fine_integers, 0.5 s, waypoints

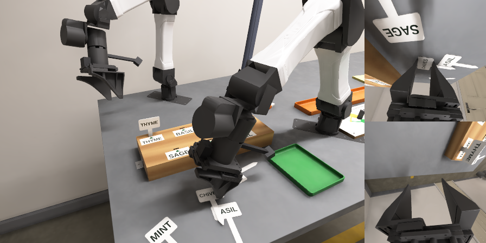R 338 -327 975, 40 25 -88, 22 91 36, 75. L 457 72 864, 28 -32 -91, 78 63 2, 34. Camera 801 178 1273, -74 -42 -53, -47 88 -4
33835,-32701,97483,4123,26987,4510,7500,45724,7228,86415,11823,24662,-2374,3372

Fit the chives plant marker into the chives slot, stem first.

33839,-32709,97494,4122,26983,4507,7500,45896,7212,89474,11786,24593,-2320,2372
